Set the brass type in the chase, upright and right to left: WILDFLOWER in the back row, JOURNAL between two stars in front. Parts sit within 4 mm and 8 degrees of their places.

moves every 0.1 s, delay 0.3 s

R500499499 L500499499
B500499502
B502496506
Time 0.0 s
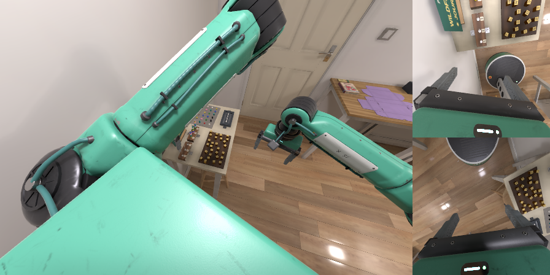C551 R560621323499600500418500558110e625586259 L452638351500600501582500443110e516519330 E535551

B504491511
B506486517
B507482523
L501499498 B509478529
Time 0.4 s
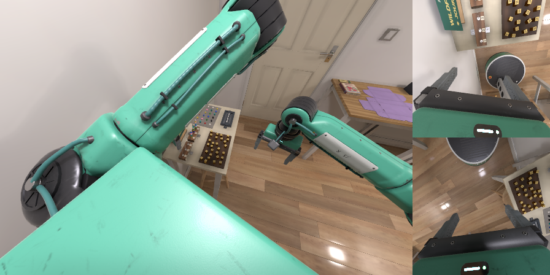C551 R561621323500600500418500558110e625586258 L453638351500600501582500443110e517519330 E535551

B511474534
B514470540
B515466545
B517462550
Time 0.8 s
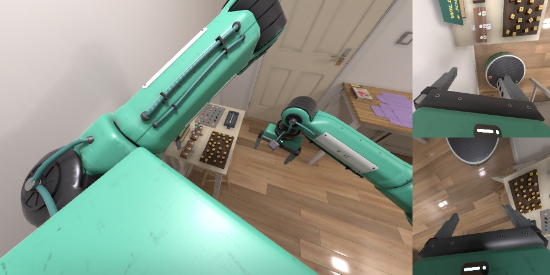C551 R561621323499600500418500558110e625586259 L452638351500600501582500443110e517520330 E535551

B519459555
R500499498 B521456560
B523452564
B524449567
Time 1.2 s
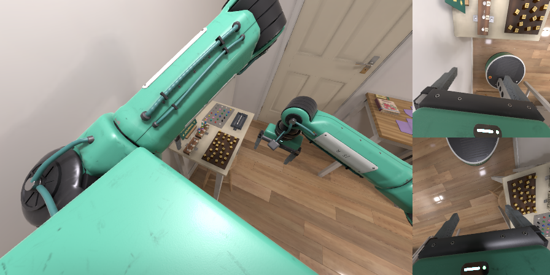C551 R561621323499600500418500558110e624586257 L452638351500600501582500443110e517520330 E535551

B525446572
B526444576
B528442578
B529441580
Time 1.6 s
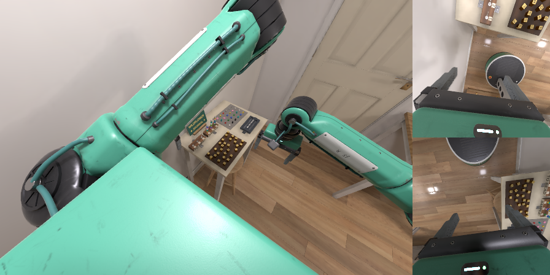C551 R560621323499600500418500558110e623586256 L452638351500600501582500443110e517520331 E535551

B530439583
B532436586
B533434588
B532435587
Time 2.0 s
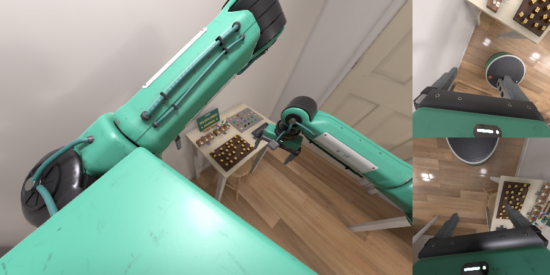C551 R560621323499600500418500558110e625586259 L452638351500600501582500443110e517520331 E535551

B532435589
B532435589
B533434590
B533434589
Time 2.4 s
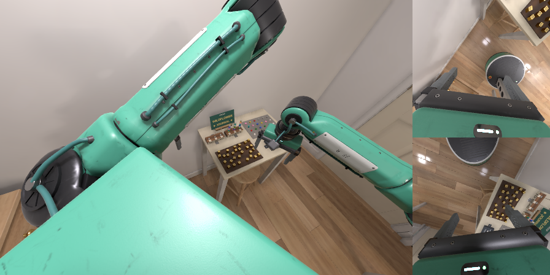C551 R560621323499600500418499558110e622586256 L452638351500600501582500443110e516520331 E535551

B532435588
B532436587
B531436586
B530438584
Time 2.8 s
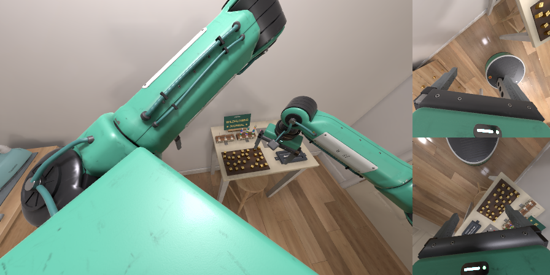C551 R560621323499600500418500558110e622586256 L452638351500600501582500443110e516520331 E535551

B530439582
B529441579
B527443576
B526446573
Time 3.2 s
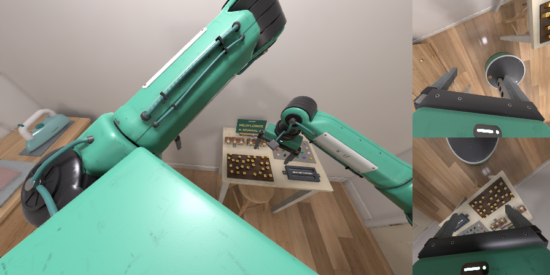C551 R560621323499600500418500558110e623586256 L452638351500600501582500443110e516520331 E535551

B525449569
B523452564
B521454561
B519457557
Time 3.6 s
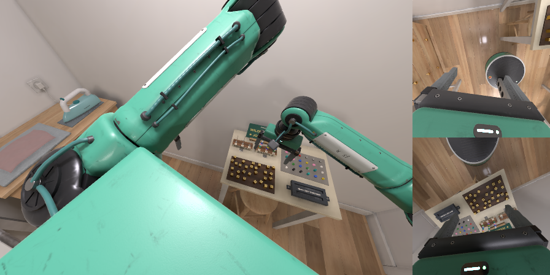C551 R560621323499600500418499558110e624586259 L452638351500600501582500443110e516520331 E535551

B517461552
B516465547
B514469541
B512473536
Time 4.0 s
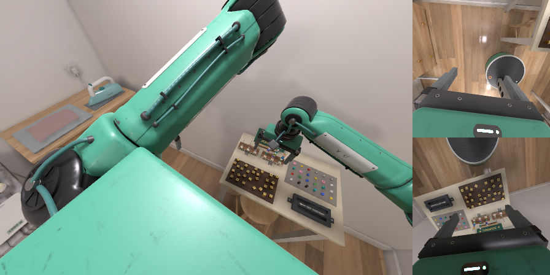C551 R560621323499600500418500558110e623586257 L452638351500600501582500443110e516519331 E535551

B510477531
B508481525
B506485519
B504490513
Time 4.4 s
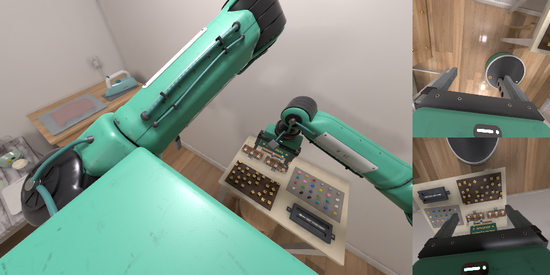C551 R560621323499600500418500558110e624586257 L452638351500600501582500443110e516519330 E535551

B503494508
hold
hold
hold
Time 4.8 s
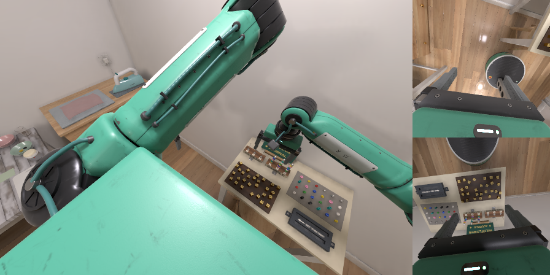C551 R560621323499600500418499558110e624586259 L452638351500600501582500443110e516519331 E535551

hold
hold
hold
L500500499
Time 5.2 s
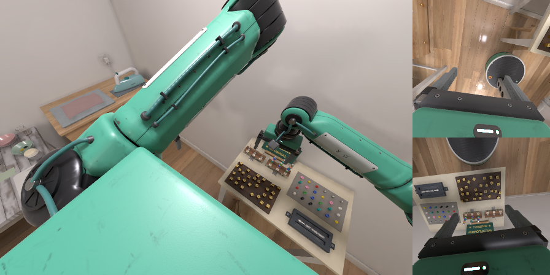C551 R560621323499600500418500558110e625586259 L452638351500600501582500443110e517519330 E535551

L499502499
Re500503501 L499504499e501506500
Re500504502 L500506499e501508499
R500498499e500505503 L500508499e501510498
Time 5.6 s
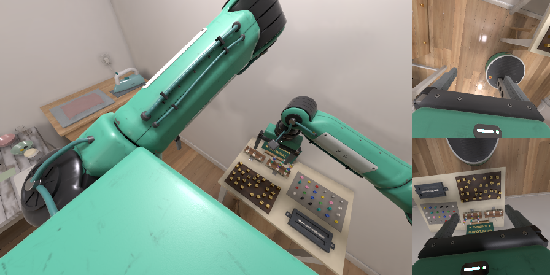C551 R560621323499600500418500558110e625586259 L452638351500600501582500443110e516520330 E535551

Re500505503 L500510499e501511499
Re500507503 L499512498e501513499
Re500507503 L499513499e501515500
Re500508503 L499515499e501517500
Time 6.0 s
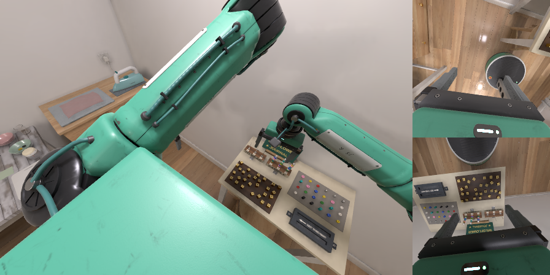C551 R560617323499600500418499558110e625584259 L452638351500600501582500443110e516519330 E535551

Re500508504 L500517499e501519499
Re499510504 L500519499e501520499
Re499510504 L500519499e501521499
Re499509504 L499520499e501521500
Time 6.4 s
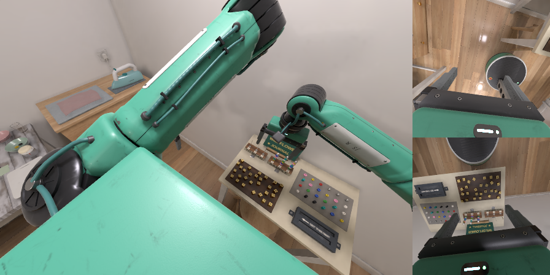C551 R560611323499600500418499558110e625580260 L452638351500600501582500443110e516519331 E535551

Re499509504 L499521499e501522500
Re499510504 L499522499e501523500
Re498510505 L500522499e501523500
Re498510504 L500523499e501524501
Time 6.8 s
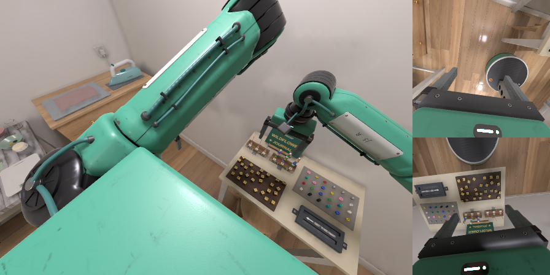C551 R560601323499600500418500557110e625576262 L452639351500600501582500443110e516520331 E535551

Re498509504 L500523499e501524501
Re498510504 L500523499e501524501
Re498509504 L500521499e501523500
Re498509504 L499520499e501522500
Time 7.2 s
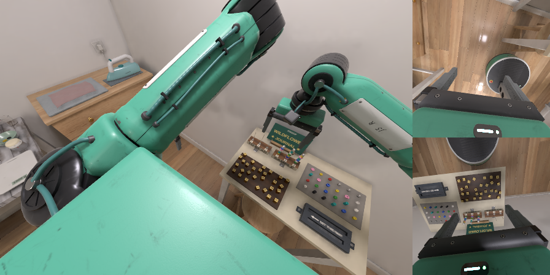C551 R560592323499600500418499557110e624571264 L452640351500600501582500443110e516521331 E535551

R500500499e498509504 L499520498e500521500
Re498509504 L500520498e500521500
Re498508503 L500519499e501520499
Re498507503 L500518499e501520498
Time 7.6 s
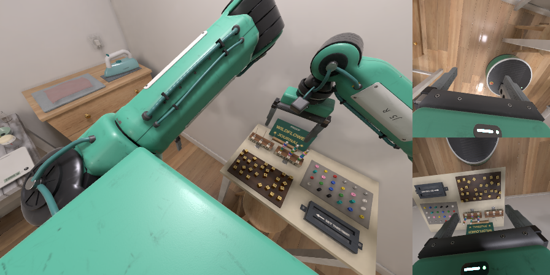C551 R560585323499600500418499557110e624566265 L452640351500600501582500443110e517520331 E535551

Re498505502 L500517499e501519497
Re498504502 L500515499e501518497
Re499503501 L499513499e501516498
R500500499e499502500 L499512499e501514499
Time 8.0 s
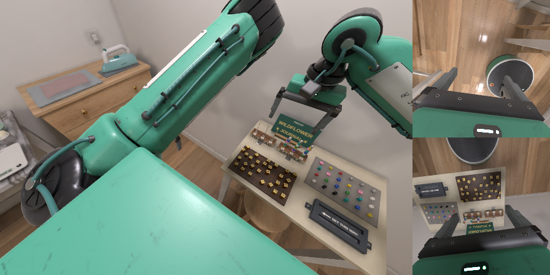C551 R560576323499600500418499557110e623560266 L452639351500600501582500443110e516519331 E535551

Re500501500 L499511499e500512500
L500509499e501510500
Re499501500 L500507499e501509500
L500505499e501507500
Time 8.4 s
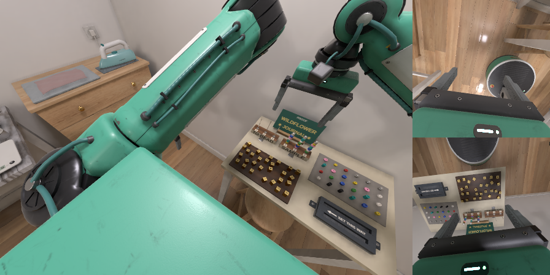C551 R560569323499600500418499557110e623554267 L452638351500600501582500443110e517519330 E535551

hold
hold
hold
hold
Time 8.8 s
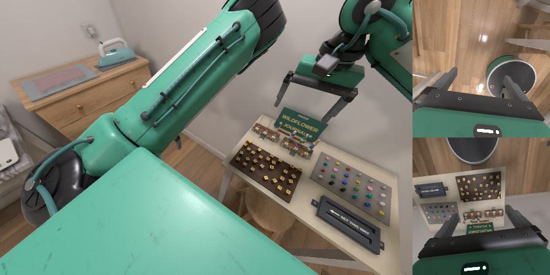C551 R560566323499600500418499557110e623551267 L452638351500600501582500443110e517519330 E535551

E495500
E476501
E446502
E411503
E381504
L500500499 E361504
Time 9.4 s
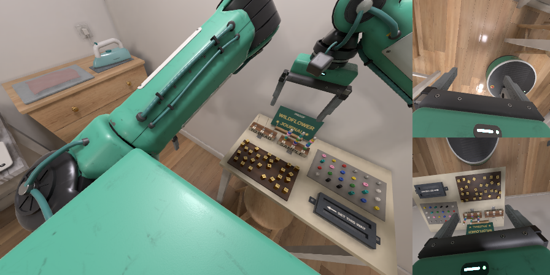C552 R556566326499600500415499553110e621551272 L447638349500600501584500446110e512519331 E532551

E355504
E364504
E386504
E419503
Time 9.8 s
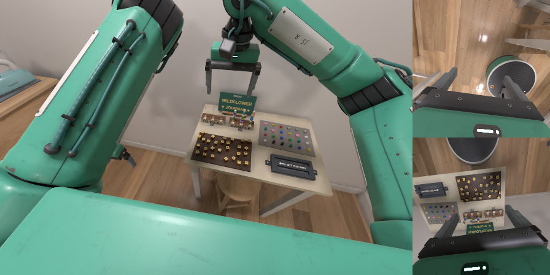C553 R496566343499600499400499500110e579551332 L391638304500600501600500500110e456519324 E500552

hold
hold
hold
hold
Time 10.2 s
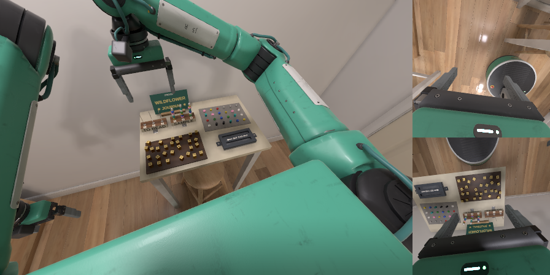C553 R454566334500600499407499462110e535551356 L372638259500600501593500538110e424519301 E478553

hold
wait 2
R506511504501501500460e512495502
R512524511501501499460e526489504
R520538518501501499460e540486505
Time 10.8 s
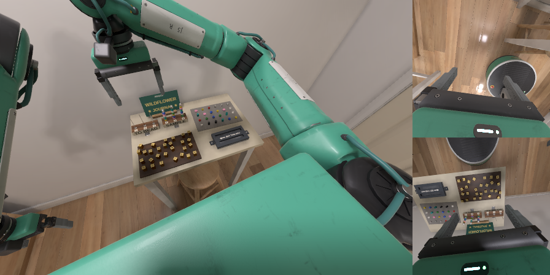C553 R450566332500600499409499458110e530551357 L371638253500600501591500541110e421519298 E476553

R524546522500501500500e546487504
R526550523500502501500e541501503
R526551523e535518503
R525552523500502500460
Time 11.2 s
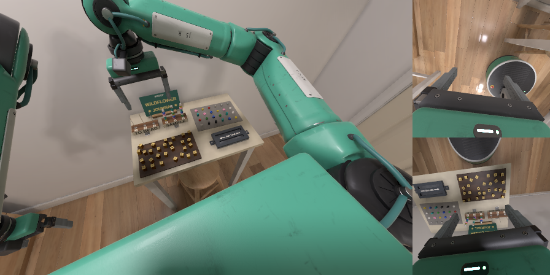C553 R454575337501600501409501460110e539547359 L371637253500600501591500541110e421519298 E476553

R524551523500502500460
R525551523500502500470
R525549522
R520541519500501500500
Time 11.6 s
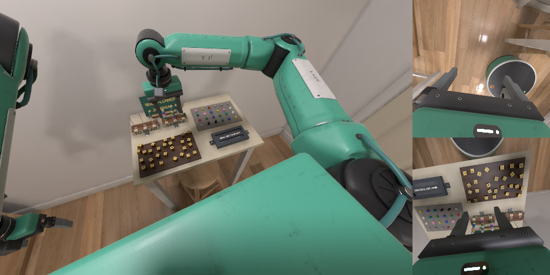C553 R465599348500600500407500463039e558555360 L371637253499600501591500541110e421519298 E476553

R515532514
R508526507500501500500
R502521501
R500515499
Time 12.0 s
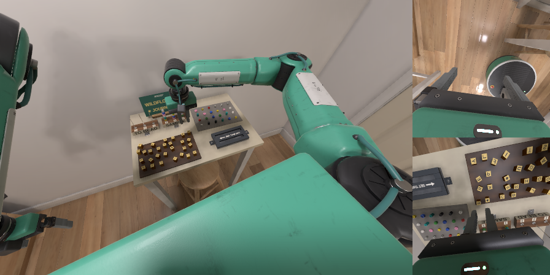C553 R473616356500600500407500464019e566562359 L370637253499600501591500541110e420519298 E476553

R500509499
hold
hold
R500499499
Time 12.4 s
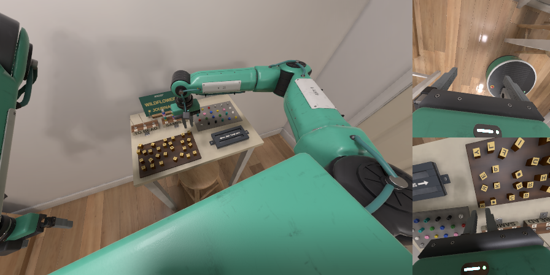C553 R475626358500600500406500465019e568567359 L371637253499600501591500541110e421519298 E476553

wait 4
R500498498
hold
hold
hold
R499507499500502500500
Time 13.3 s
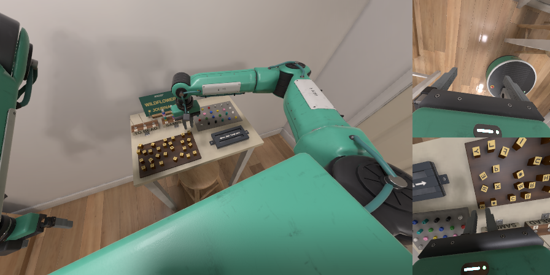C553 R475627358500600500406500465019e568568358 L371637253499600501591500541110e421519298 E476553

R497514498500504500500
R498517498
R499515498
R500512499
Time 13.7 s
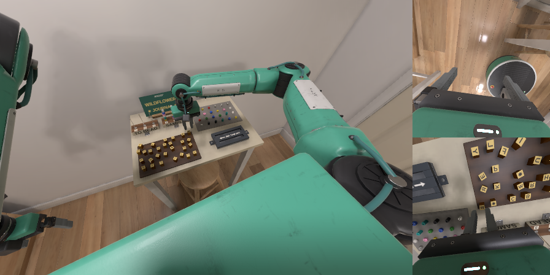C553 R475629358500600500406500467019e568568359 L371637253499600501591500541110e421519298 E476553

R500509499
R500506499
R500504499
R500502499
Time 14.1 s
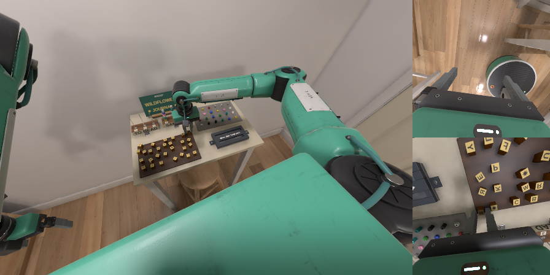C553 R474635358500600500405500468019e567571358 L371637253499600501591500541110e421519298 E476553

hold
hold
hold
R500499499501500500480
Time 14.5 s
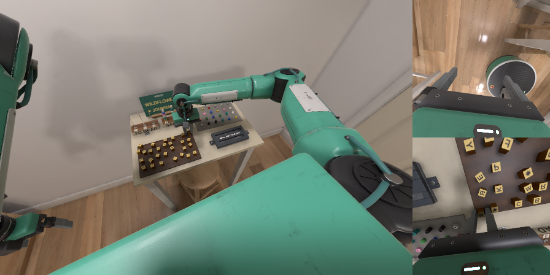C553 R474637358500600500405500468019e567573358 L371637253499600501591500541110e421519298 E476553

hold
R501499499500500500500
hold
R500496500
R500490499
